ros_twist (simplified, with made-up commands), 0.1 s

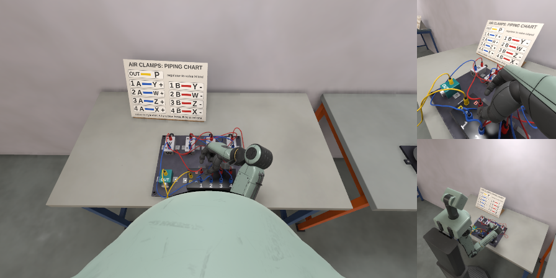R 446 17 101, -21 49 -85, 92 39 0, 20, tips 19 27 149, 20 81 150, 8 53 88, -13 48 79. Base. Head 0 56. Camera 101 0 811, 56 0 -83, 0 -100 0

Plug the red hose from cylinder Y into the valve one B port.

twist: {linear: {x: 0.019, y: -0.088, z: 0.107}, angular: {x: 0.01, y: -0.01, z: -0.26}}
gripper: {position: 0.016}
thumb: {thumb_x: 0.000, thumb_y: 0.000, thumb_z: 0.000}
index: {index_x: 0.000, index_y: 0.000, index_z: 0.000}
middle: {middle_x: 0.003, middle_y: -0.002, middle_z: 0.011}
ring: {ring_x: 0.000, ring_y: 0.000, ring_z: 0.000}
cmd_vel: {linear: {x: 0.000, y: 0.000}, angular: {z: 0.00}}
head: {pan: 0.00, tilt: 0.00}
